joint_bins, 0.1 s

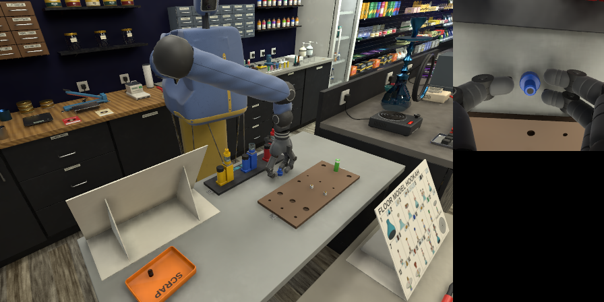R joints 102 14 -114 111 -66 3 82, 640 54 12, 0 0 -100, -23 97 0, 36, tips 0 -30 159, 15 28 160, -15 29 160. Torso joints 687. Base. Camera 1379 -538 640, -80 37 -48, 44 89 -5

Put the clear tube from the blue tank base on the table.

132 129 129 130 127 132 129 60 128 128 128 128 128 128 128 128 128 128 128 128 128
